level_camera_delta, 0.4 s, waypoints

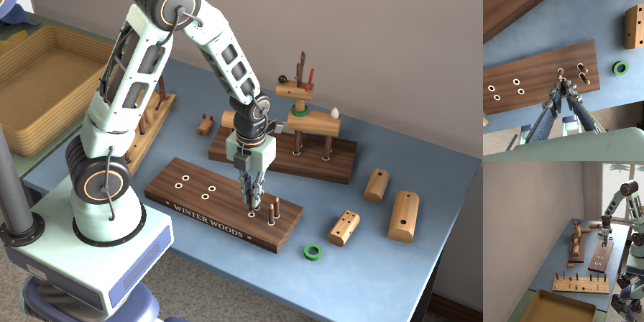R 2 1114 1078, 0 100 0, 87 0 -50, 10. Base. Camera 1208, -1 68 73, 100 2 0

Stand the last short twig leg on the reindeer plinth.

R500512501500500500490 B500500500
